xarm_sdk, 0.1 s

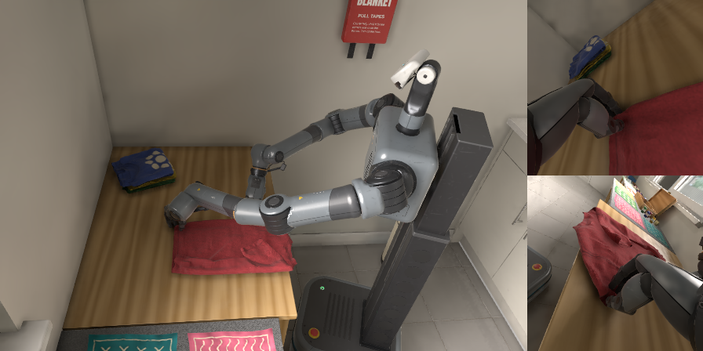R 479 -32 18, 0 0 -100, -2 100 0, 12, tips 17 32 124, 25 61 124, 6 60 125, -14 58 121. L 726 142 17, -1 0 -100, -69 73 1, 8, tips 17 -33 124, 24 -57 125, 6 -60 124, -14 -60 121. Base. Camera 247 1081 1156, 15 -75 -65, -96 -26 8
right.set_servo_cartesian([479.1, -31.7, 17.6, 179.9, -0.2, -178.6])
right.set_gripper_position(109)
right.move_thumb(16.6, 31.5, 123.7)
right.move_index(24.7, 60.7, 124.5)
right.move_middle(5.6, 60.1, 124.5)
right.move_ring(-13.5, 57.7, 121.3)
left.set_servo_cartesian([726.1, 142.1, 16.8, 179.6, -0.2, -136.5])
left.set_gripper_position(75)
left.move_thumb(16.9, -33.4, 123.6)
left.move_index(24.4, -57.1, 125.1)
left.move_middle(5.6, -59.7, 124.3)
left.move_ring(-13.7, -59.9, 120.8)
base.move(0.0, 0.0, 0.0)

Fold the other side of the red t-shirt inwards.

right.set_servo_cartesian([479.7, -28.7, 14.0, 179.7, -0.4, -178.6])
right.set_gripper_position(38)
right.move_thumb(16.9, 36.6, 123.8)
right.move_index(24.7, 56.1, 124.5)
right.move_middle(5.6, 55.1, 124.5)
right.move_ring(-12.5, 51.7, 121.3)
left.set_servo_cartesian([723.5, 144.3, 12.6, 179.6, -0.4, -136.6])
left.set_gripper_position(0)
left.move_thumb(16.7, -37.8, 123.6)
left.move_index(23.4, -50.7, 124.6)
left.move_middle(5.6, -55.6, 124.8)
left.move_ring(-13.7, -54.8, 120.8)
